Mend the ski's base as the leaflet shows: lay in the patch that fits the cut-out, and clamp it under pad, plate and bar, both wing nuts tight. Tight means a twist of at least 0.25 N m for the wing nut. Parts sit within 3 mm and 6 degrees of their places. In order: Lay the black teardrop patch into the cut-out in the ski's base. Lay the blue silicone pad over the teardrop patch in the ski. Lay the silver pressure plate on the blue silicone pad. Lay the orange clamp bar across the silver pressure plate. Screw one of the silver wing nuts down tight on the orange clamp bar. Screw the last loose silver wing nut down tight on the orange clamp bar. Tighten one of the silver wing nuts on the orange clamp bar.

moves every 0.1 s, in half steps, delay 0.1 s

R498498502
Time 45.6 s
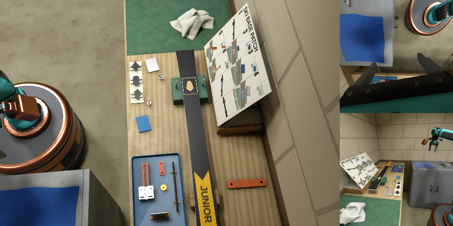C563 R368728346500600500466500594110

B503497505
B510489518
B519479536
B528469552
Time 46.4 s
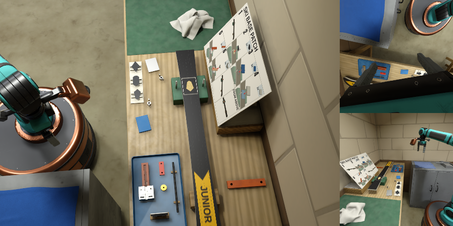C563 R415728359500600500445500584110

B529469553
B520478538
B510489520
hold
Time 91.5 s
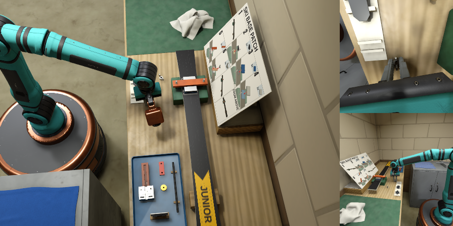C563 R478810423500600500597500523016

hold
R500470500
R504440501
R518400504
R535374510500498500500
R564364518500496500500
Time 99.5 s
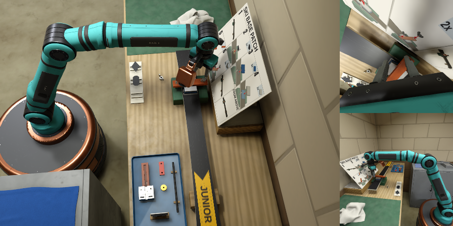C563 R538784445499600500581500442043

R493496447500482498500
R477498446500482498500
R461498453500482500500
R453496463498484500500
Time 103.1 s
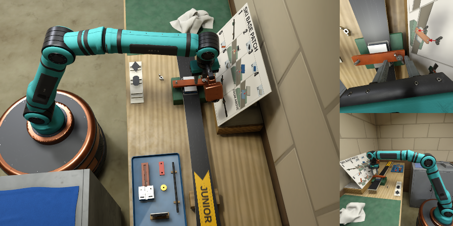C563 R536784435500600500598500519044

R514498528
hold
hold
R499496504
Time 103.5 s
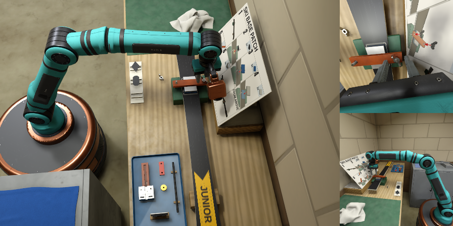C563 R538785438500600500598500520044

hold
hold
hold
R496470501500496500500
R491442502500490500500
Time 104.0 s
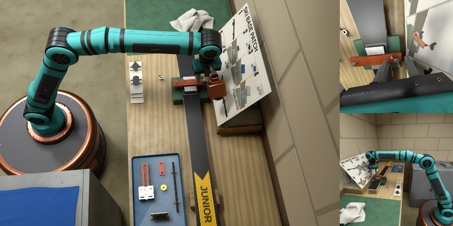C563 R539785438500600500598500521044

R482414506500468498500
R469404510500442498488
R458422515500418500500
R451448518500404500500
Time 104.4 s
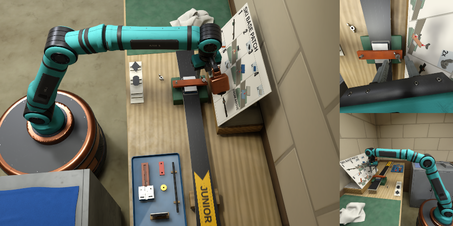C563 R535771439500600500590500544032

R449480519500398500500
R447500519500396500500
R447512519500394500500
R447518519500394500500
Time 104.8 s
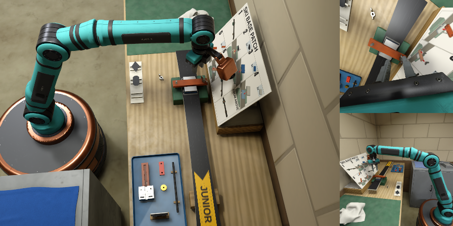C563 R529769442500600500558500581032

R447524519502394500500
R447524519502394500500
R447526519502394500500
R446524521500394498500
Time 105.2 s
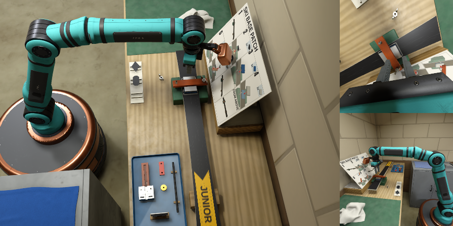C563 R521773445500600500504500600032

R446526521500394498500
R447524519500394500500
R447526519500394500500
R447526519502396500500
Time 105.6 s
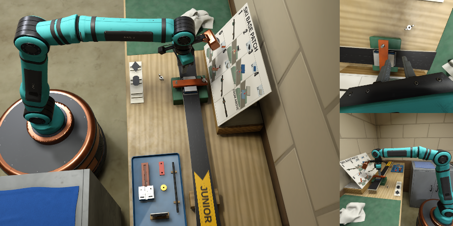C563 R513778448500600500448501586032

R447526519502396500500
R447524519502394500500
R447526519500394500500
R446528521500394500500
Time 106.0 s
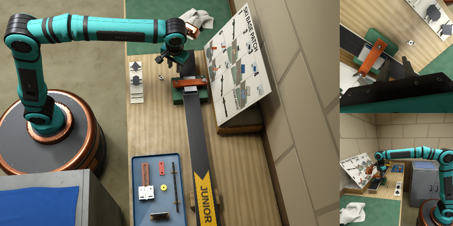C563 R505783451500600500410500544032

R446532521500394500500
R447538519500394502500
R449550518500398502500
R453562516500406502500
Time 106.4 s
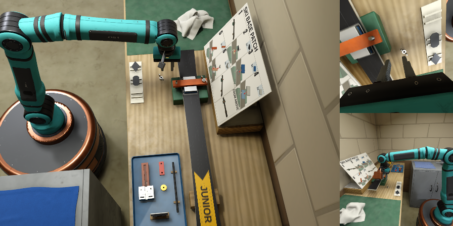C563 R497788454500600500401500487032

R462568514500428500500
R473568511502450500500
R485554505
R491536502
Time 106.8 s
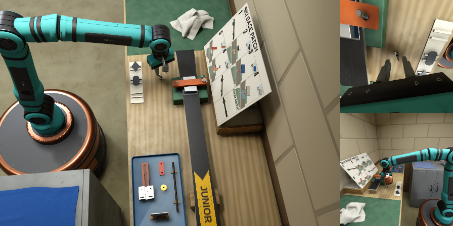C563 R491799456500600500413500450032

R496518501500496500500
hold
hold
hold
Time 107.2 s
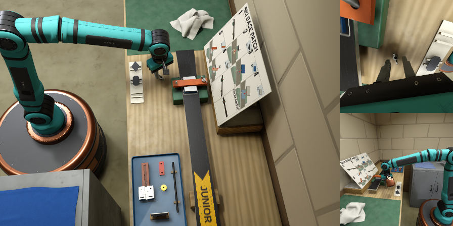C563 R491803456500600500415500447032

hold
R498512502500494500500
R500526502500490500500
R500538502500488500500
R500538502
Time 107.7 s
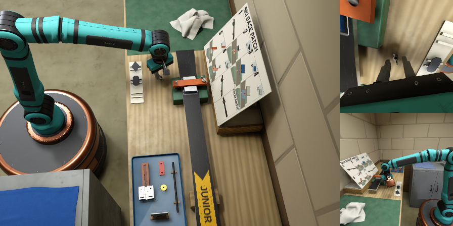C563 R491805456500600500417500445032

R498526502
hold
hold
R498498500500500500477
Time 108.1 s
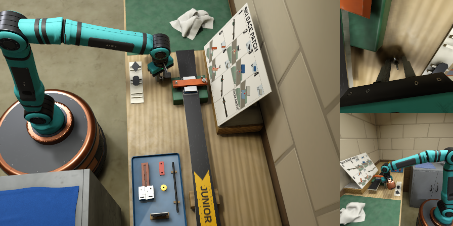C563 R491810457500600500418500442032

hold
hold
hold
hold
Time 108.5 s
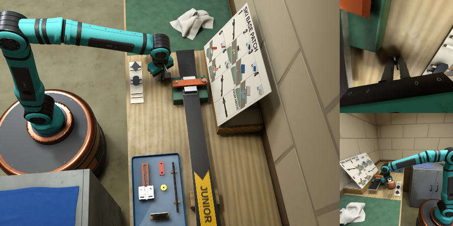C563 R491810457499600500418500442015

hold
R500468498
R504438493
R518398475
R534376456
R553370434
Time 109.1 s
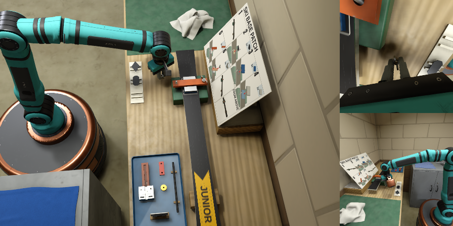C563 R494798454500600501418500442015

R565380418
R568402413
R563428418
R548462439
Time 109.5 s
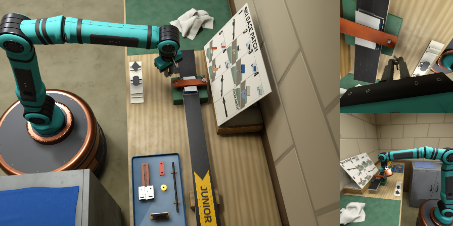C563 R504781441499600501418500442015

R530490457
R515504479
R504508491
R501506496
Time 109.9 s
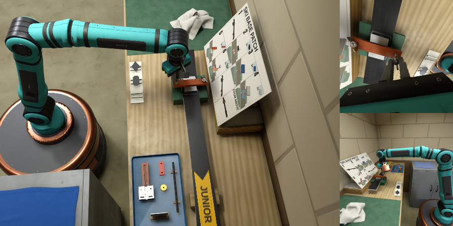C563 R508780436499600500418500442015

hold
hold
hold
hold
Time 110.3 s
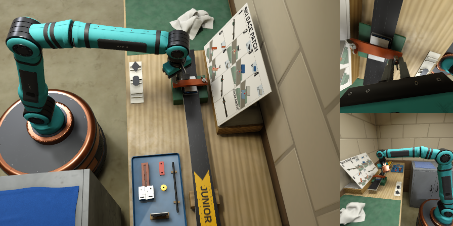C563 R509781436499600500418500442015

R498498502
R498502502
R498506502
R496510501
R496512499
R496512499
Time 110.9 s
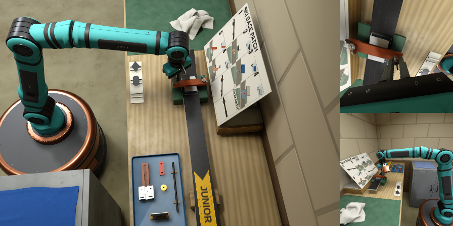C563 R509783436499600500418500442015

R498512500
R498514500
R498512502
hold
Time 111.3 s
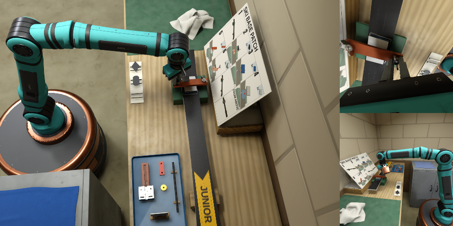C563 R509785436499600500418500442015

R498502502
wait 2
R498502502500546498500
R498502502500590498500
R498502502498630500500
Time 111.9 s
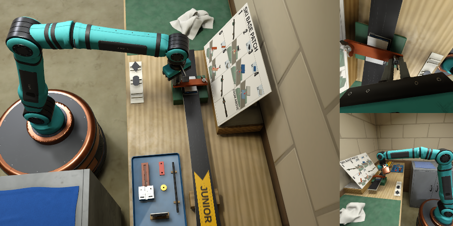C563 R509786436500600500413500451015

R498502502500644500500
R496502501500650500500
R496502501500652498500
R496502501500652500500
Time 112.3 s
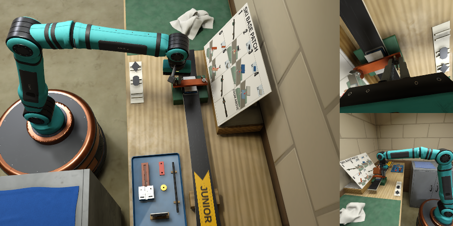C563 R509786436500600500403500525015

R496502501500644500529
R496502501500606500500
hold
hold
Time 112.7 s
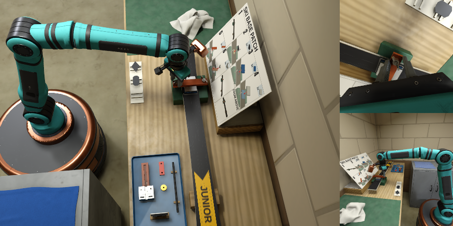C563 R509786436499600500446499584044

R498494500
R501486494
R508476490
R524476495500492500500
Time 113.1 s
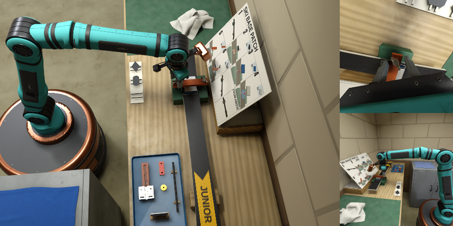C563 R509786436500600500448500585044

R538484502500484500500
R549492502500478500500
R546496494500474500500
R533498479500474500500
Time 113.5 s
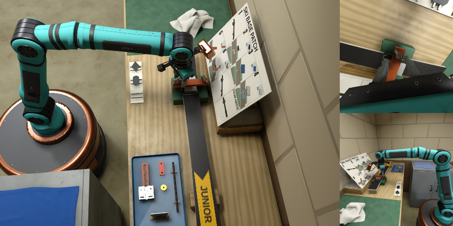C563 R515783436500600500441500581044

R518498465500474498500
R499498457500474498500
R483498455500474498500
R467496462498474500500
